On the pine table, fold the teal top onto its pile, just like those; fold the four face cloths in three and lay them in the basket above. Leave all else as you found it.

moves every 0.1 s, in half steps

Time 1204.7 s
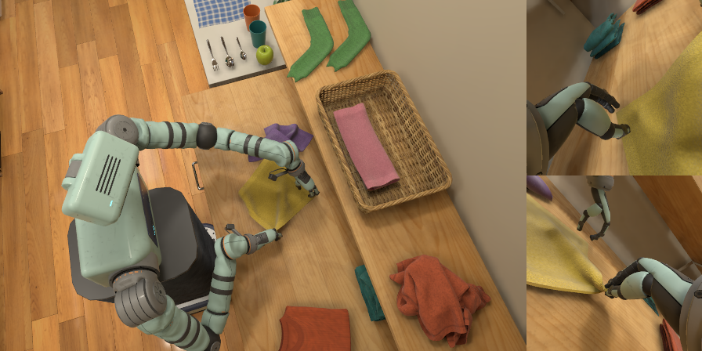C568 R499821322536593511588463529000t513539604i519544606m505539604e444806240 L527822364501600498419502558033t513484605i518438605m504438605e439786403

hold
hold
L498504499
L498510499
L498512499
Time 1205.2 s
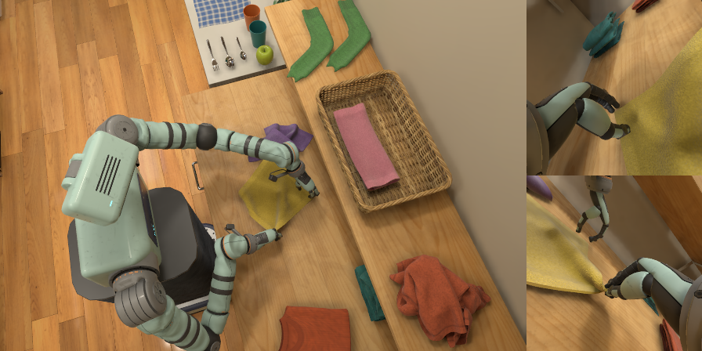C568 R499821322536593511588463529000t513539604i519544606m505539604e444806240 L527824364501600498419502558033t513484605i518438605m504438605e439786403

L498512499
L498514499
L498514499
L498514499
L498510499
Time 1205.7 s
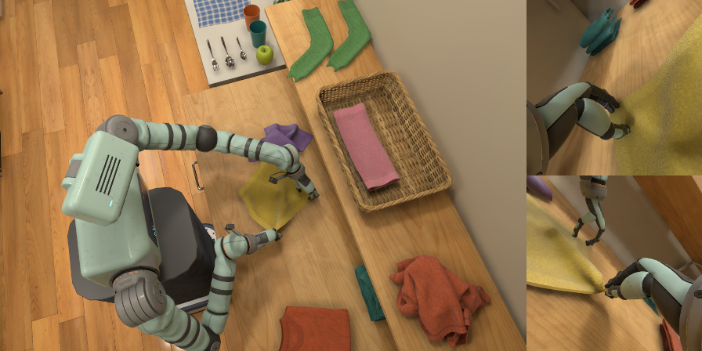C568 R499821322536593511588463529000t513539604i519544606m505539604e444806240 L527829364501600498419502558033t513484605i518438605m504438605e439787402

L498504499
hold
Lm500500501
hold
Lt500497500i500502500m500502500
Lt500495500i500504500m500505500
hold
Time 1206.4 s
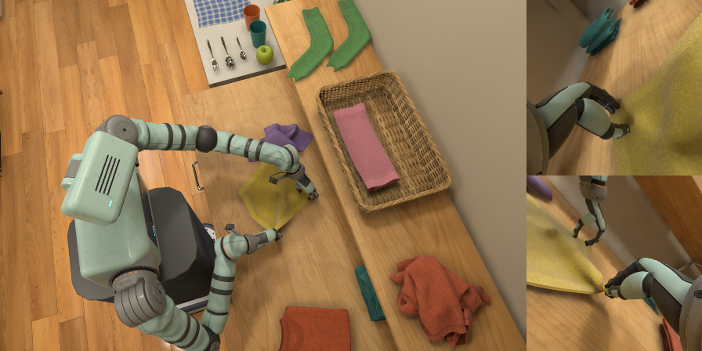C568 R499821322536593511588463529000t513539604i519544606m505539604e444806240 L527829364501600499419502558029t512482605i518441605m504441605e439787401

Lt500495500i500504500m500505500
Lt500495500i500504500m500505500
Lt501495500i500504500m500505500
Lt501494500i500504500m500505500
Lt501494500i500504500m500505500
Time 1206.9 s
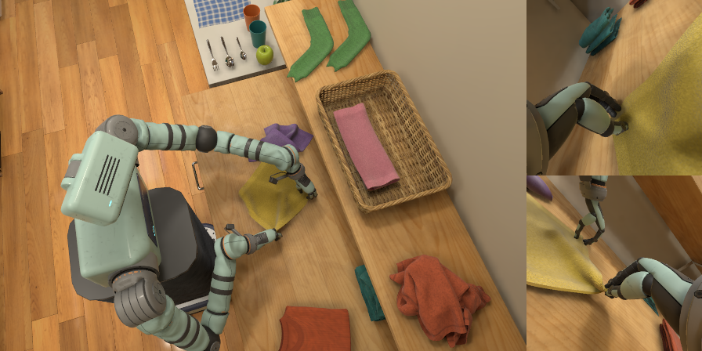C568 R499821322536593511588463529000t513539604i519544606m505539604e444806240 L527829364501600499419502558018t512478605i518446605m504448605e439787401

Lt500494500i500504500m500505500
Lt500493499i500505500m500505500
Lt500493499i500505500m500505500
Lt500493499i500505500m500505500
Li500505500m500505500
